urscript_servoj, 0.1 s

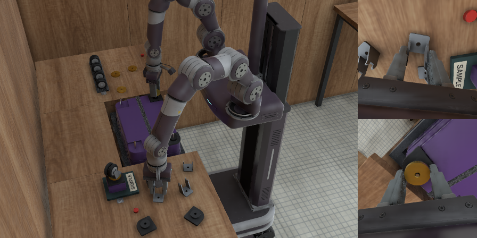R joints 2 16 28 127 0 8 27, 316 -196 64, 0 0 -100, 49 87 0, 45. L joints 23 32 34 84 0 30 -134, 439 347 38, 1 0 -100, 93 -36 0, 37. Torso joints 704. Base. Camera 643 1355 1273, -20 -72 -66, -96 28 -1
servoj([0.0304, 0.2872, 0.4849, 2.2216, 0.0055, 0.1455, 0.4761]) # right
rq_move(134) # right
servoj([0.3962, 0.5552, 0.5856, 1.4709, 0.0016, 0.5243, -2.3380]) # left
rq_move(154) # left
set_torso([0.704])
set_base([0.000, 0.000, 0.0000])

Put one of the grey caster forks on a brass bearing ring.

servoj([0.0309, 0.3011, 0.4932, 2.2129, 0.0056, 0.1319, 0.4755]) # right
rq_move(161) # right
servoj([0.3952, 0.5422, 0.5841, 1.4794, 0.0016, 0.5303, -2.3372]) # left
rq_move(181) # left
set_base([0.000, 0.000, 0.0002])
